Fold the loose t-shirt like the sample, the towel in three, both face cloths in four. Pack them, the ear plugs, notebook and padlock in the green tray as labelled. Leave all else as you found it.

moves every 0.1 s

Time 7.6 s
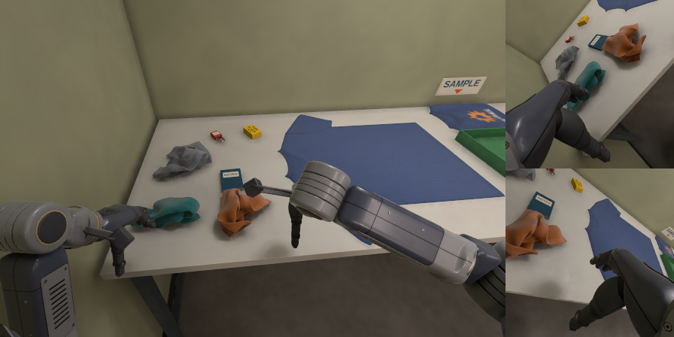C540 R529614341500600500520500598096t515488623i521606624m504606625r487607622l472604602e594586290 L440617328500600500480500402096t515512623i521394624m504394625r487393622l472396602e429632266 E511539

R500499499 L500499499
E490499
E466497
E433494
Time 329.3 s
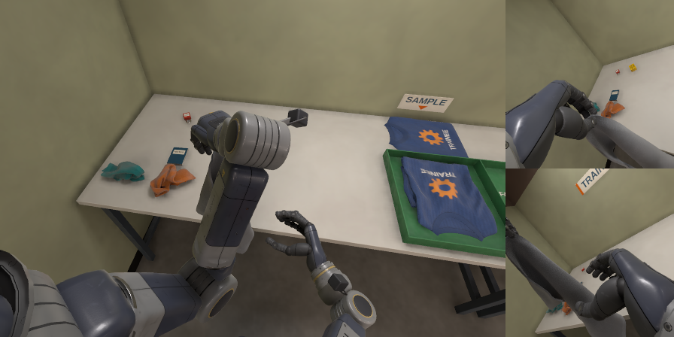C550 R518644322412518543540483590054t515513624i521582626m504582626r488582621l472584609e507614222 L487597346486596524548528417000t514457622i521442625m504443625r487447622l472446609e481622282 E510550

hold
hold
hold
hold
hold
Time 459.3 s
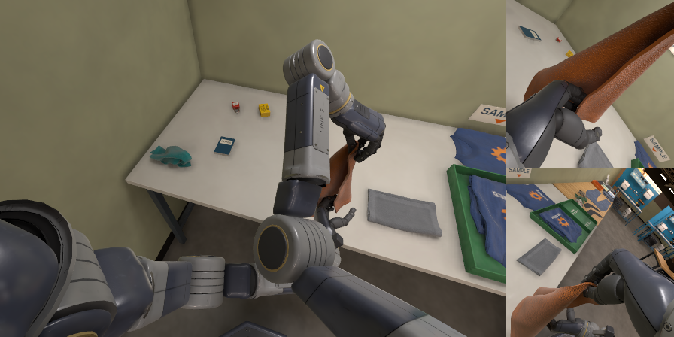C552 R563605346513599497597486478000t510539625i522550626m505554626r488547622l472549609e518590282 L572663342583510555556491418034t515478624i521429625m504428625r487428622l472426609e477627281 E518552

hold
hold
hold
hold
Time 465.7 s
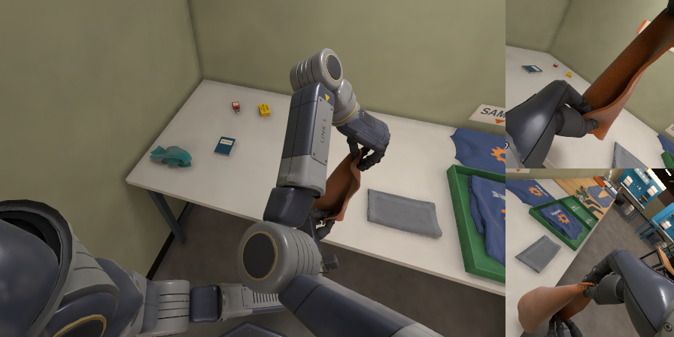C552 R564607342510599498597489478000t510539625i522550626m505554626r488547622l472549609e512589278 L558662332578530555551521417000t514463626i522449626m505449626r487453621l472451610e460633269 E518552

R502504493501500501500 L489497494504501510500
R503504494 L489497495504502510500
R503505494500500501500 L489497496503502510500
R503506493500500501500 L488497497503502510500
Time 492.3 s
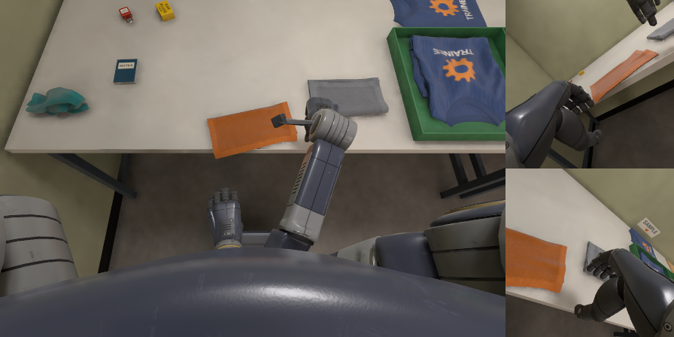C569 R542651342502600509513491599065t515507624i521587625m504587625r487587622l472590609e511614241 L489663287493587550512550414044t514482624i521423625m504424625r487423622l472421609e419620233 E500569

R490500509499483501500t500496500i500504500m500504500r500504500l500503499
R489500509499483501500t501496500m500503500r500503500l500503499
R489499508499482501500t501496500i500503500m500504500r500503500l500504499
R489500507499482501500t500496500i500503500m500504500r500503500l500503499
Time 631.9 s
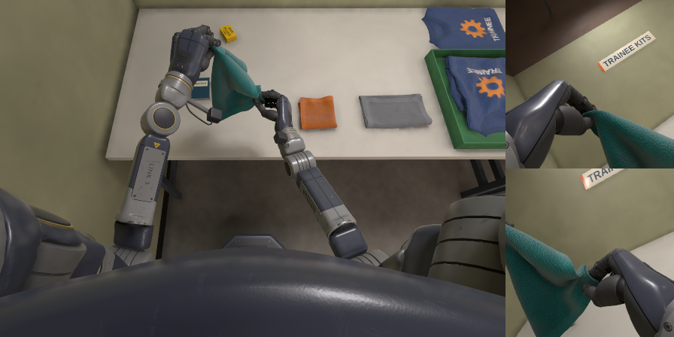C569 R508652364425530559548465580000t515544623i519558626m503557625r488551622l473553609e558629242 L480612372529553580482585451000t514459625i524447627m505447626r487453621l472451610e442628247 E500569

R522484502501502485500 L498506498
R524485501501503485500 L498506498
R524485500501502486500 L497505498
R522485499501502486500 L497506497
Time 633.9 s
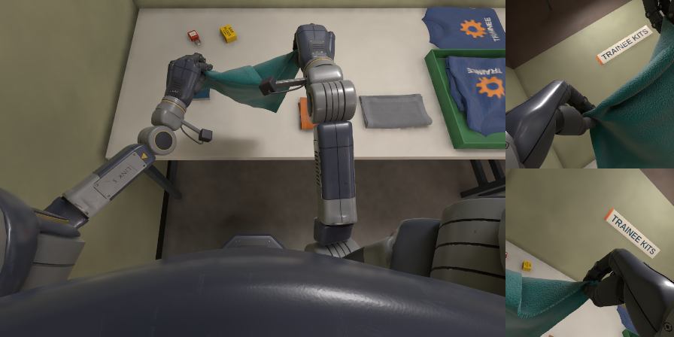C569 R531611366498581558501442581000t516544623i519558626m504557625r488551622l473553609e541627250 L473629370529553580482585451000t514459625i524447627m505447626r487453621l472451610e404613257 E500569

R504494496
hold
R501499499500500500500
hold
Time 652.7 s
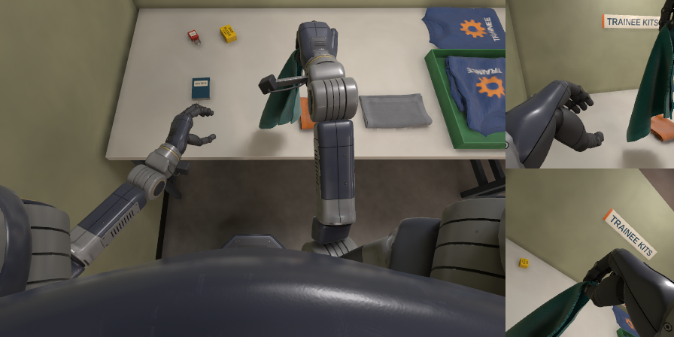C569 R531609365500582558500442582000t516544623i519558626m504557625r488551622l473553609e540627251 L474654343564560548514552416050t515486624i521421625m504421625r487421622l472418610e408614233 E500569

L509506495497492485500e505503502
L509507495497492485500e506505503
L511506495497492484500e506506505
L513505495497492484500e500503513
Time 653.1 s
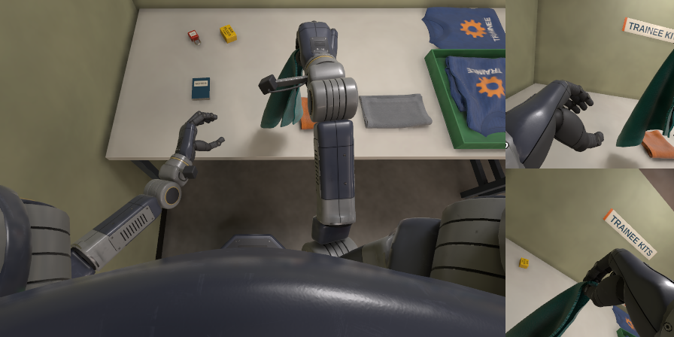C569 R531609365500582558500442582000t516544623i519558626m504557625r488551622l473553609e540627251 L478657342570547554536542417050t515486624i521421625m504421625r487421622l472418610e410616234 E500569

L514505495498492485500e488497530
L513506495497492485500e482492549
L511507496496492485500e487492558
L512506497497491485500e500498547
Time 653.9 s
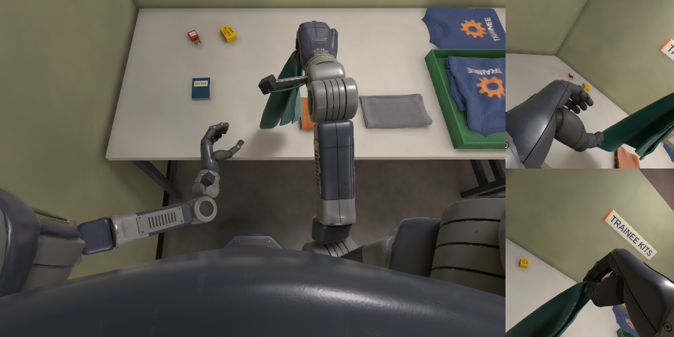C569 R531609365500581558500442581000t516544623i519558626m504557625r488551622l473553609e540627251 L489661339571520568567512427050t515486624i521421625m504421625r487421622l472418610e411618257 E500569

L505501498499498496500
hold
hold
hold
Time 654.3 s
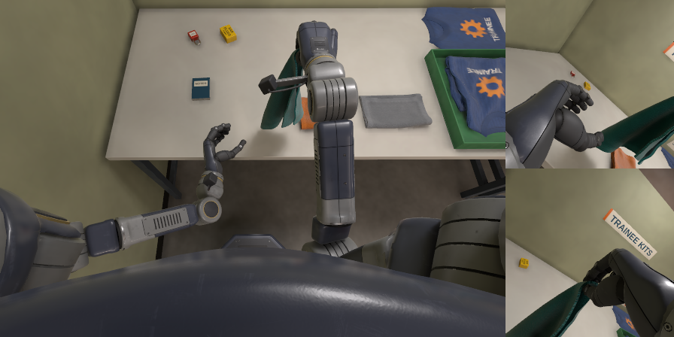C569 R531609365500582558500442582000t516544623i519558626m504557625r488551622l473553609e540627251 L490661339570518569569508428050t515486624i521421625m504421625r487421622l472418610e413619257 E500569

hold
hold
hold
hold
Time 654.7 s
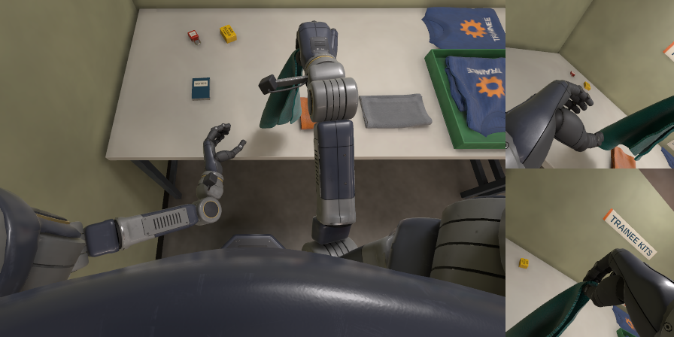C569 R531609365500582558500442582000t516544623i519558626m504557625r488551622l473553609e540627251 L490661339570518569569508428050t515486624i521421625m504421625r487421622l472418610e413619257 E500569

hold
hold
hold
hold
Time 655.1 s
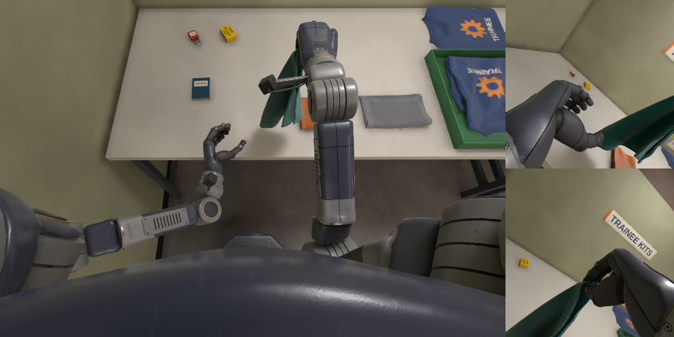C569 R531609365500582558500442582000t516544623i519558626m504557625r488551622l473553609e540627251 L490661339570518569569508428050t515486624i521421625m504421625r487421622l472418610e413619257 E500569

hold
hold
hold
hold
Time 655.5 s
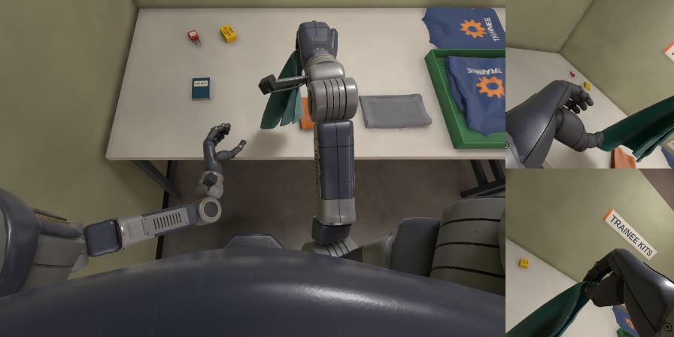C569 R531609365500582558500442582000t516544623i519558626m504557625r488551622l473553609e540627251 L490661339570518569569508428050t515486624i521421625m504421625r487421622l472418610e413619257 E500569

hold
hold
hold
hold
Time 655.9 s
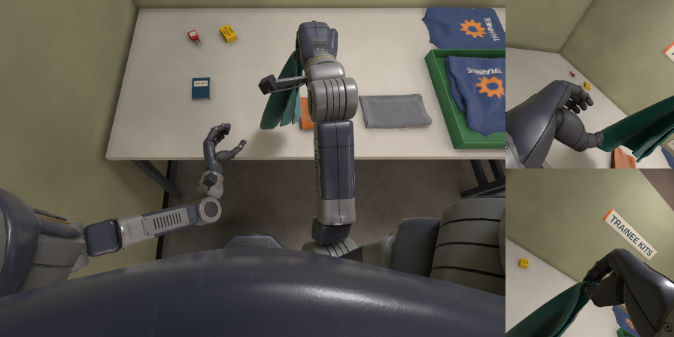C569 R531609365500582558500442582000t516544623i519558626m504557625r488551622l473553609e540627251 L490661339570518569569508428050t515486624i521421625m504421625r487421622l472418610e413619257 E500569

hold
hold
hold
hold
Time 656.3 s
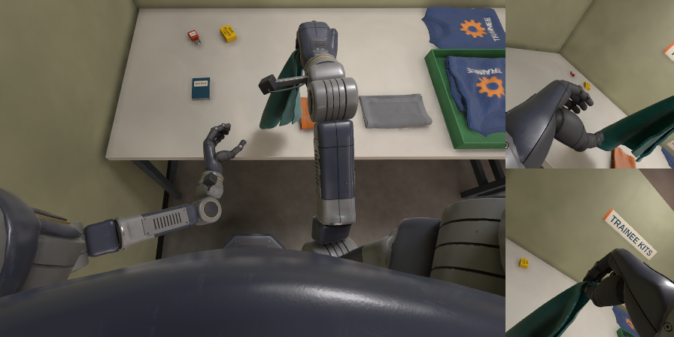C569 R531609365500582558500442582000t516544623i519558626m504557625r488551622l473553609e540627251 L490661339570518569569508428050t515486624i521421625m504421625r487421622l472418610e413619257 E500569

hold
hold
hold
hold
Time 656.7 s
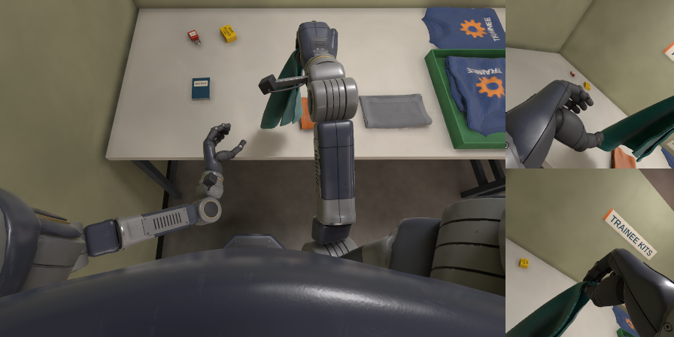C569 R531609365500582558500442582000t516544623i519558626m504557625r488551622l473553609e540627251 L490661339570518569569508428050t515486624i521421625m504421625r487421622l472418610e413619257 E500569

hold
hold
hold
hold
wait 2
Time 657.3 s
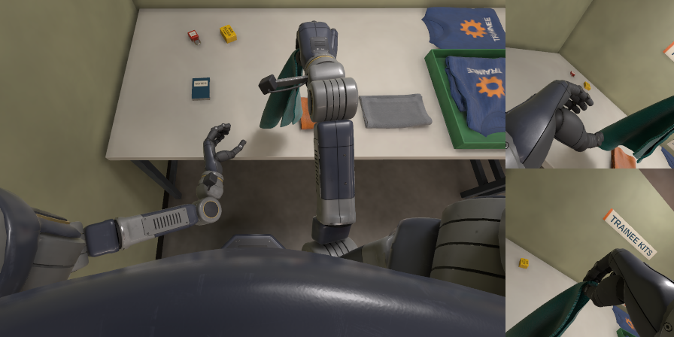C569 R531609365500582558500442582000t516544623i519558626m504557625r488551622l473553609e540627251 L490661339570518569569508428050t515486624i521421625m504421625r487421622l472418610e413619257 E500569

hold
hold
hold
hold
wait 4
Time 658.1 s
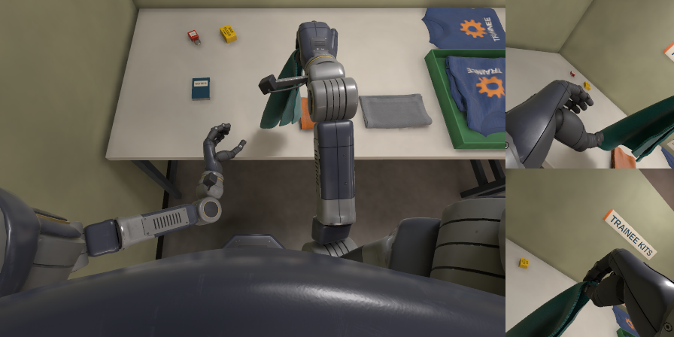C569 R531609365500582558500442582000t516544623i519558626m504557625r488551622l473553609e540627251 L490661339570518569569508428050t515486624i521421625m504421625r487421622l472418610e413619257 E500569

hold
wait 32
L506498499t500499500i500501500m500501500l501501500
L513497498500501501500t500497500i500503500m500503500r500502500l501503500
L521496497499502501500t501493499m500502500
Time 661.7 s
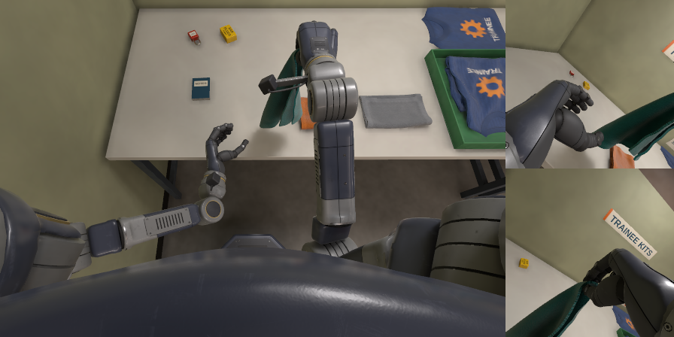C569 R531609365500582558500442582000t516544623i519558626m504557625r488551622l473553609e540627251 L493661339571518568568509427048t515485625i521422625m504422625r487421622l473419610e415619257 E500569

L525495497499502501500t500497500i500503500m500503500r500503500l500501500
L527495498499502502500t500496500i500502500r500503500l500502500
L528496499498502502500t500489498i500506499m500504499r500503500l500503500
L527498501t500498500i500501500m500501500e520508499
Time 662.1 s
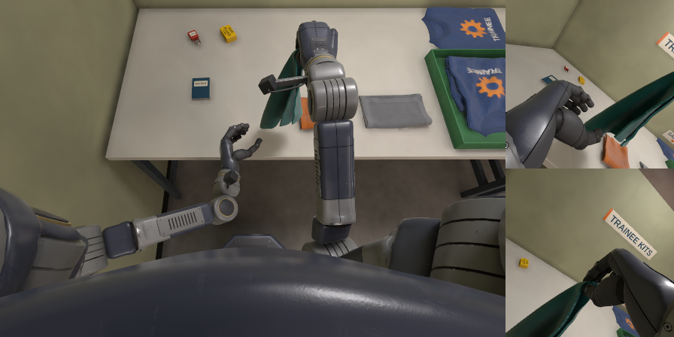C569 R531609365500582558500442582000t516544623i519558626m504557625r488551622l473553609e540627251 L504659338572522566566508425037t515478624i521426625m504425625r487425622l473422610e421623255 E500569

L527499503500501501500t501493499i500504500m500503500r500502500l500502500e522508501
L526500506t500505501i500500501m500501501
L525500508t500503500i500499500m500499500l500502500
L520501508t499504501i500499500m500501500r500501500
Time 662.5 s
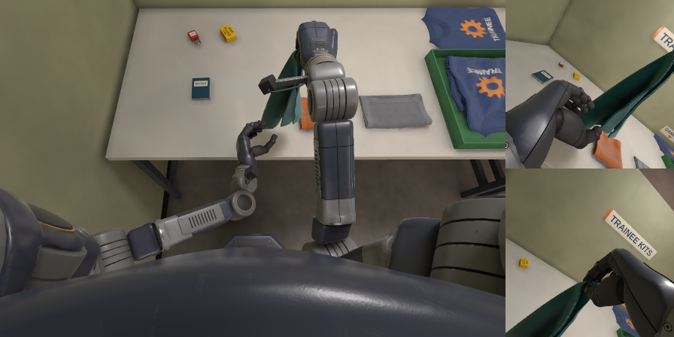C569 R531609365500582558500442582000t516544623i519558626m504557625r488551622l473553609e540627251 L516659341573522565565509424035t515477624i521427625m504427625r487426622l473424610e433627253 E500569

L514501506m500501500
L506500503i500501500
hold
hold
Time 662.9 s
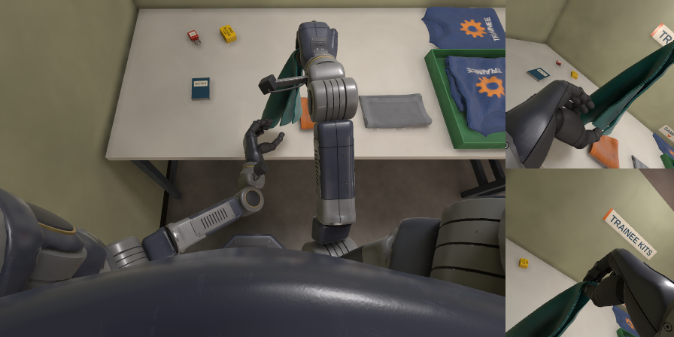C569 R531609365500582558500442582000t516544623i519558626m504557625r488551622l473553609e540627251 L519660343573522565565509424036t515478625i521428625m504428625r487427622l473425610e440628249 E500569

hold
L500499499
hold
L502499500
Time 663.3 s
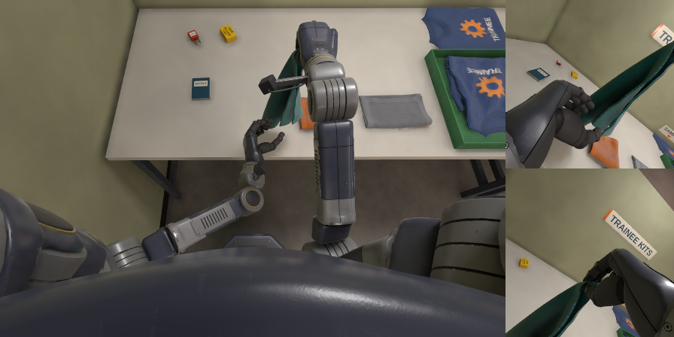C569 R531609365500582558500442582000t516544623i519558626m504557625r488551622l473553609e540627251 L519659343573522565565509424036t515478625i521428625m504428625r487427622l473425610e440628249 E500569

L503500502
L505502505i500501500r500501500
L508503508
L510503509t500499500m500501500l500501500
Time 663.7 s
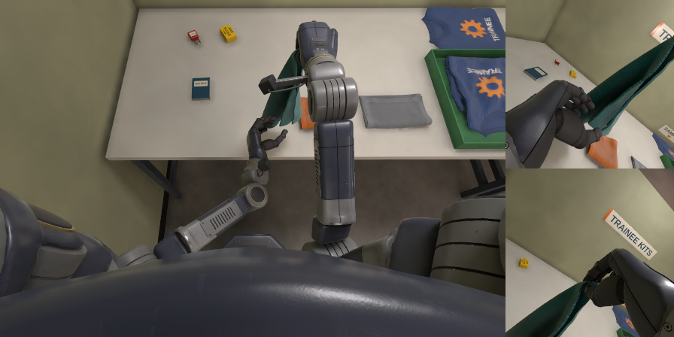C569 R531609365500582558500442582000t516544623i519558626m504557625r488551622l473553609e540627251 L522661346573522565565509424035t515478625i521429625m504428625r487428622l473425610e448629245 E500569

L510503508500501500500
L510503508500503500500t500497499r500501500
L510502509500504500500t500499500i500501500m500501500
L509502508500504500500t500498500l500501500
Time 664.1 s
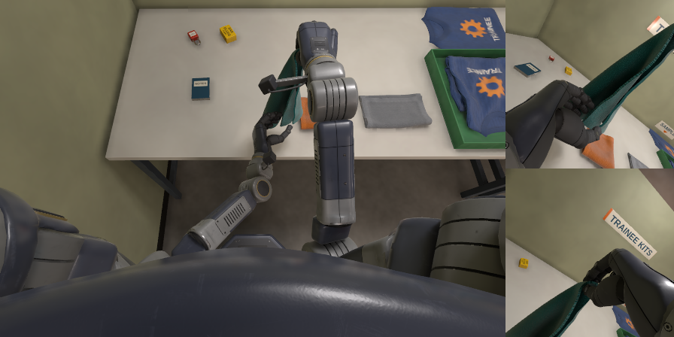C569 R531609365500582558500442582000t516544623i519558626m504557625r488551622l473553609e540627251 L527662350576522562561509421032t515476624i521429625m504429625r487429622l473426610e459628242 E500569

L507502505500503500500t501494499i500502500m500502499
L504501502t500501500i500501500m500501500
L502499500500501500500t500502500
Li500499500m500499500
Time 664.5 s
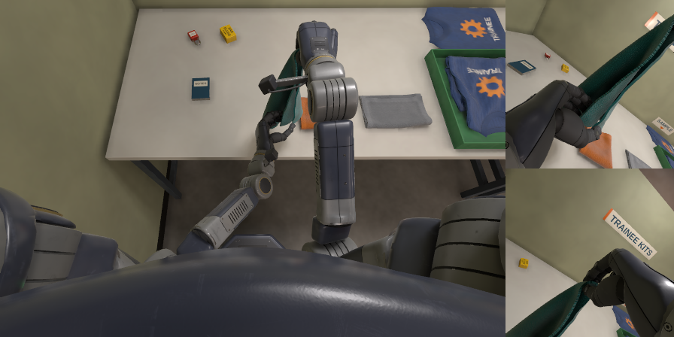C569 R531609365500582558500442582000t516544623i519558626m504557625r488551622l473553609e540627251 L529662352577522560559509420031t515476624i521430625m504430625r487429622l473427610e462628243 E500569

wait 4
L499500499
hold
L499499498
L499499498
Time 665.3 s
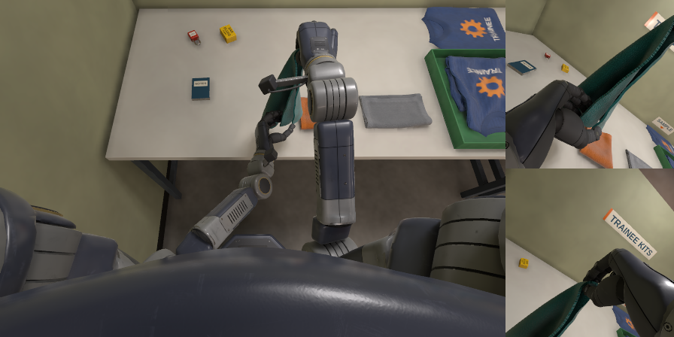C569 R531609365500582558500442582000t516544623i519558626m504557625r488551622l473553609e540627251 L529663351577523559559509420032t515476624i521429625m504429625r487429622l473427610e462628243 E500569

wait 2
Lt500499500m500501500r500502500l500501500
Lt500497500i500501500r500503500l500503500
Lt500500501i500499500m500500501r500501500l500500499
Lt500496499i500502500m500501500r500501500l500502500
Lt501485496i500507499m500504499l500501500
Lt500499500i500503500m500502500
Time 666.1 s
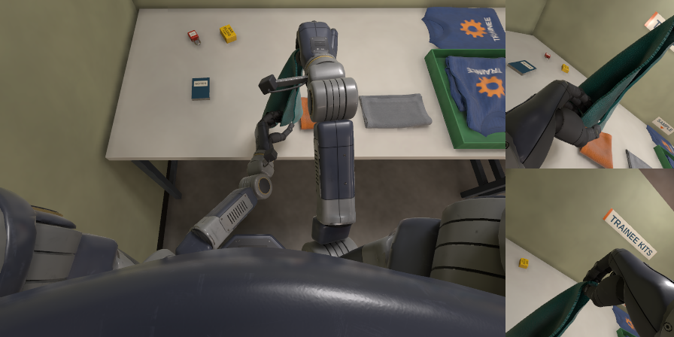C569 R531609365500582558500442582000t516544623i519558626m504557625r488551622l473553609e540627251 L529663351577523560559509420023t515470623i521432625m504431625r487431622l473430609e462628243 E500569

Lt500495500i500501500m500502500r500503500l500503500
Lt499506502i500498501m500500501r500501500l500501500
Lt500498500i500502500m500501500r500502500l500502500
Lt500503501i500499500
Lt500497500i500502500m500502500r500504500l500504500
Lt500501500i500499500m500501500r500501500l500501500
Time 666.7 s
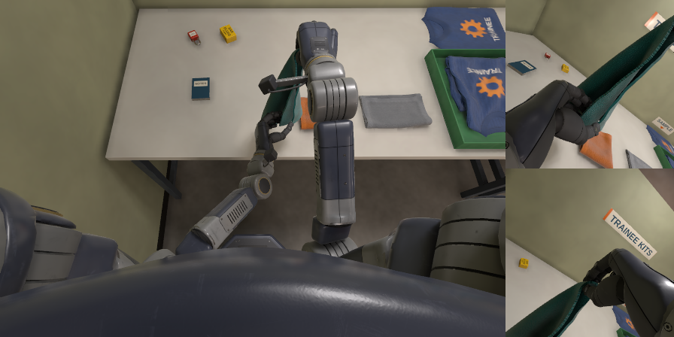C569 R531609365500582558500442582000t516544623i519558626m504557625r488551622l473553609e540627251 L529663351577523560559509420020t515469624i521434625m504434625r487436622l472434609e462628243 E500569

Lt500499500i500504500m500504500r500502500l500502500
Lt501493498i500503499m500502499
Lt500501500i500500501m500501500
Lt500498500i500501500m500501500r500505500l500504500
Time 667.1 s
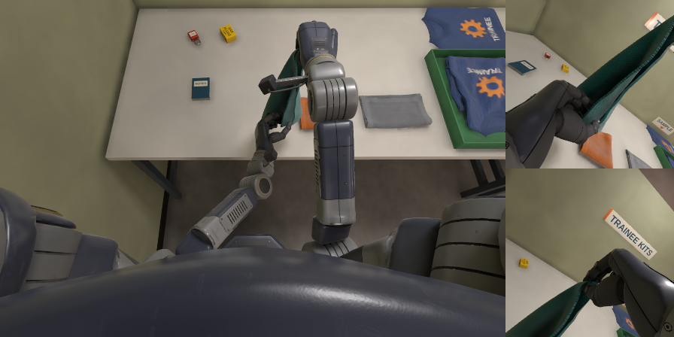C569 R531609365500582558500442582000t516544623i519558626m504557625r488551622l473553609e540627251 L529663351577523559559509420016t515467624i521435625m504436625r487437622l472435609e462628243 E500569

Lt500491497i500505498m500503499r500504500
Lt500499501i500505500m500504500r500502500l500502500
Lt500497499i500503500m500501500r500502500l500502500
Lt501489496i500507498m500503499r500502500l500502500
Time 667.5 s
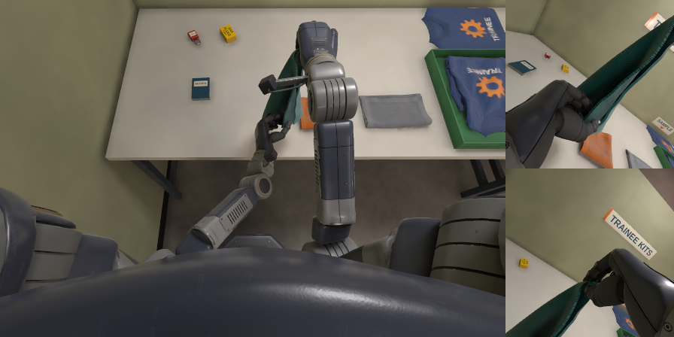C569 R531609365500582558500442582000t516544623i519558626m504557625r488551622l473553609e540627251 L529663351577523560559509420007t515462623i521441625m504439625r487441622l472439609e462628243 E500569

Lt503476490i499513495m500507497r500504500l500504500
hold
hold
Li500512496l500501500
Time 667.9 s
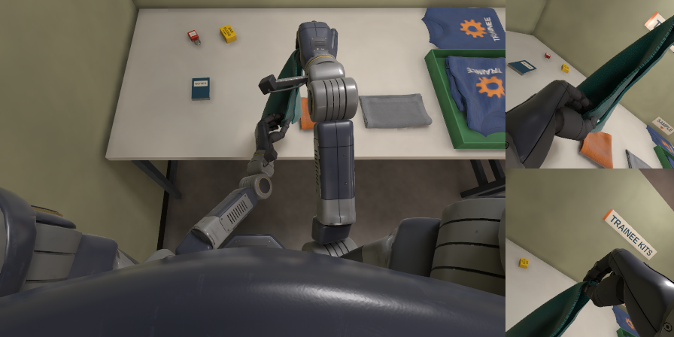C569 R531609365500582558500442582000t516544623i519558626m504557625r488551622l473553609e540627251 L529663351577523560559509420000t516457622i520442624m504443623r487444622l472442609e462628243 E500569

Lt503481491i500513496m501505499r500501500l500501500
hold
Lt502481491i499514495r500502500l500502500
Lt502480491m500505498
Li499515495
Lm500506498r500501500
Lt503479490l500501500
